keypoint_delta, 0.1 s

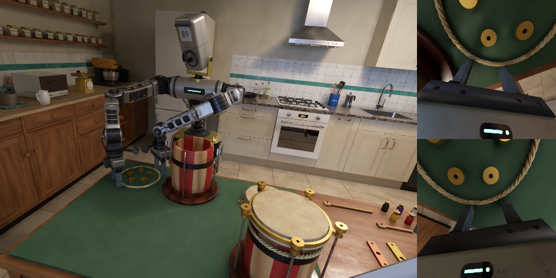R -356 548 833, 0 100 0, 59 0 -80, 60. L -193 548 952, 0 100 0, -60 0 80, 60. Base. Camera 572, 3 36 93, 100 -8 0

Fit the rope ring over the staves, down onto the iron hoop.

R504499503 L495499497 B500500500
